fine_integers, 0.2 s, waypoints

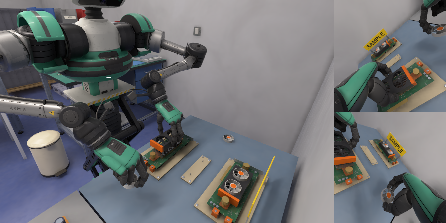R 457 -216 81, 0 1 -100, 90 44 0, 38, tips 15 20 124, 24 73 125, 6 72 125, -10 42 58, -21 41 53. L 406 5 75, -1 0 -100, -100 2 1, 51, tips 14 -12 124, 24 -78 125, 6 -78 126, -10 -43 56, -22 -41 51. Base. Camera 753 -405 471, -57 67 -47, 76 66 1
45695,-21589,8115,-16657,-26603,-76,3792,1507,1971,12429,2358,7312,12510,624,7216,12482,-988,4196,5817,-2144,4076,5284,40594,528,7472,21914,-22435,-144,5101,1438,-1171,12444,2387,-7772,12532,579,-7772,12552,-988,-4327,5565,-2169,-4142,5070,0,0,0

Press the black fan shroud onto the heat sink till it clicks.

45695,-21538,8141,-16652,-26611,-70,2304,1607,3371,12229,2258,6612,12410,624,6616,12382,-989,4310,5746,-2090,4131,5217,40540,462,7363,22013,-22380,-187,3732,2056,-6490,10417,2134,-4960,11800,509,-4928,11514,-999,-4353,5543,-2132,-4142,5072,37,27,-3
